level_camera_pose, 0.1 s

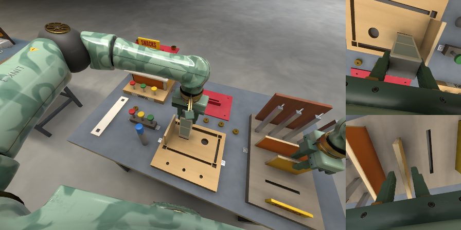R 432 469 146, 0 100 0, -36 0 -93, 30. L 56 418 296, 0 100 0, -93 0 36, 48. Base. Camera 584, 0 80 60, 100 0 0
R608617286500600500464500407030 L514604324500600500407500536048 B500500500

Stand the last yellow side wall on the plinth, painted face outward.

R608618286 L514605324500600500407500536037
